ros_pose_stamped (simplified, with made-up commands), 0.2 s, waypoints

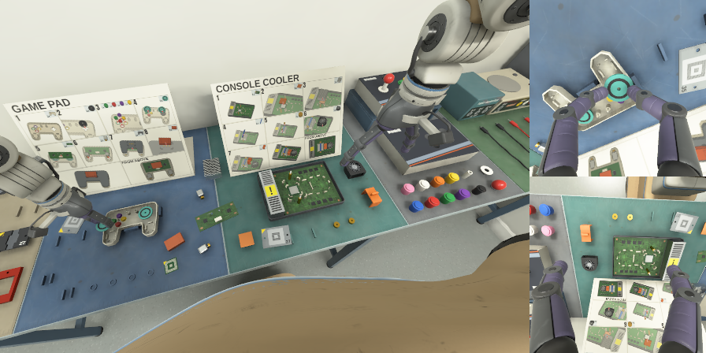R 308 -326 270, 0 0 -100, 0 100 0, 126, tips 0 -74 146, 0 74 147. L 409 370 63, -1 0 -100, 51 86 0, 24, tips 0 20 146, 0 -20 147. Base. Camera 85 -18 627, 53 -14 -84, -25 -97 0
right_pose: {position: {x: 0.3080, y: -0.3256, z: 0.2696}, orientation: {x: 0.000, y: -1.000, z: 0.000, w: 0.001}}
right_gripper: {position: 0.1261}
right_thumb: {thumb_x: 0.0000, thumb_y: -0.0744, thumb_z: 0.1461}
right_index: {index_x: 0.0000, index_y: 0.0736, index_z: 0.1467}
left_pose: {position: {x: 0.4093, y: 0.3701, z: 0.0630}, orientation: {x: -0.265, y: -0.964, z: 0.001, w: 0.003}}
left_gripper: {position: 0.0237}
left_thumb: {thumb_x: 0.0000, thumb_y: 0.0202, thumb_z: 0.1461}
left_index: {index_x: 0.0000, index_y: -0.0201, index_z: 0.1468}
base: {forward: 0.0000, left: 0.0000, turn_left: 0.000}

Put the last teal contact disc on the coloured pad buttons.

right_pose: {position: {x: 0.3069, y: -0.3252, z: 0.2697}, orientation: {x: 0.000, y: -1.000, z: -0.001, w: 0.000}}
left_pose: {position: {x: 0.4320, y: 0.3539, z: 0.0510}, orientation: {x: -0.257, y: -0.966, z: 0.001, w: -0.001}}
left_gripper: {position: 0.0090}
left_thumb: {thumb_x: 0.0000, thumb_y: 0.0120, thumb_z: 0.1433}
left_index: {index_x: 0.0000, index_y: -0.0062, index_z: 0.1418}
base: {forward: -0.0001, left: -0.0007, turn_left: -0.001}
